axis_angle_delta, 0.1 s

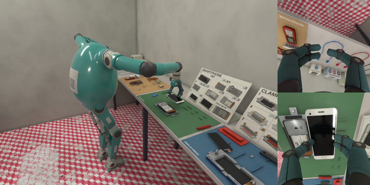R 368 -541 82, 4 0 -100, 96 -26 4, 52, tips 0 -35 145, 12 34 146, -12 34 146. L 388 383 117, 37 -9 -92, -5 99 -12, 14, tips 0 16 129, 12 -15 131, -12 -15 131. Base. Camera -536 -1233 626, 56 71 -42, 78 -62 -2

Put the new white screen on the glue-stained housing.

right position: -0.5 -0.7 -1.3; rotation: -0.14 0.99 -0.02 2.3; gripper: 3.7; thumb: 0.0 0.7 -0.1; index: 0.0 -0.5 -0.1; middle: 0.0 -0.5 -0.1
left position: 0.0 0.0 0.0; gripper: 1.4; thumb: 0.0 0.0 0.0; index: 0.0 0.1 0.0; middle: 0.0 0.1 0.0
base: 0.0 0.0 0.0
